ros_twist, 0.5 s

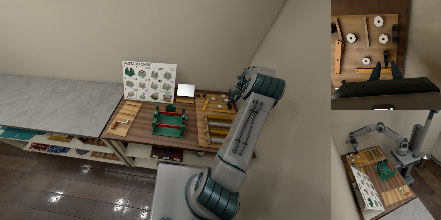R 659 -255 81, 0 1 -100, 8 -100 -1, 28. Base. Camera 1 161 656, 65 9 -75, 14 -99 0

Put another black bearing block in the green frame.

twist: {linear: {x: 0.002, y: 0.000, z: -0.068}, angular: {x: 0.00, y: 0.02, z: 0.00}}
gripper: {position: 0.028}
cmd_vel: {linear: {x: 0.000, y: 0.000}, angular: {z: 0.000}}
